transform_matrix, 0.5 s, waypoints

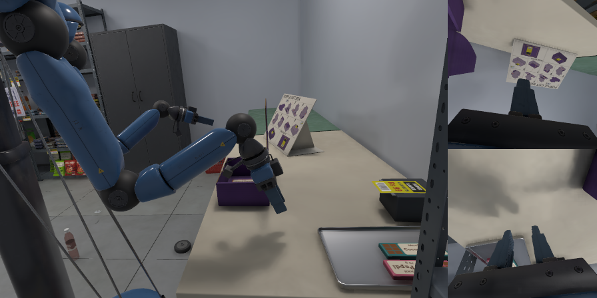R 538 -341 882, 33 -19 -93, 50 87 0, 34. L 577 246 1014, 92 -12 -38, 14 99 0, 0. Base. Camera 198 -853 1222, 35 89 -28, 92 -39 -9
right matrix: -0.802 0.498 0.330 0.538 0.462 0.867 -0.186 -0.341 -0.379 0.003 -0.926 0.882; gripper: 0.034
left matrix: -0.372 0.135 0.918 0.577 0.053 0.991 -0.124 0.246 -0.927 0.003 -0.376 1.014; gripper: 0.000
base: 0.000 0.000 0.000

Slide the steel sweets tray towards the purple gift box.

right matrix: -0.796 0.493 0.352 0.654 0.449 0.870 -0.202 -0.418 -0.406 -0.002 -0.914 0.857
left matrix: -0.372 0.135 0.918 0.577 0.054 0.991 -0.124 0.246 -0.927 0.003 -0.376 1.014
